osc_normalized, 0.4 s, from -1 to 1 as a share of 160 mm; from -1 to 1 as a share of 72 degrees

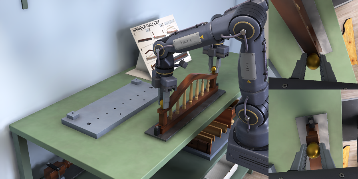R 371 -126 129, 0 0 -100, -100 5 0, 25. L 369 315 129, 0 0 -100, -89 46 0, 25. Base. Camera -262 1312 725, 56 -72 -42, -79 -61 -1

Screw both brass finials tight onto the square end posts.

[-0.003, 0.001, 0.001, -0.001, -0.001, 0.146, 0.34, 0.002, 0.002, 0.000, 0.000, 0.005, 0.150, 0.34, 0.000, 0.000, 0.000]
